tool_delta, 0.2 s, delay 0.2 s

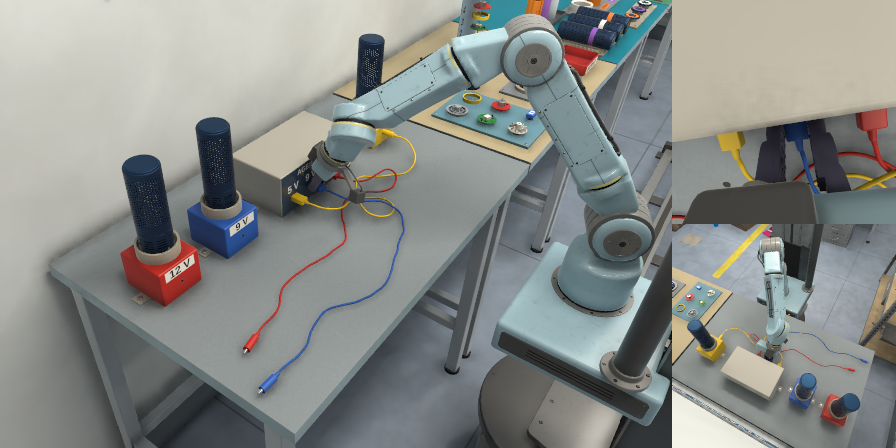R -23 727 1037, -38 88 27, 58 0 81, 18. Camera 773, 2 63 78, 100 -3 0

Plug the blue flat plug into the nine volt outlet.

R500501500500501500482
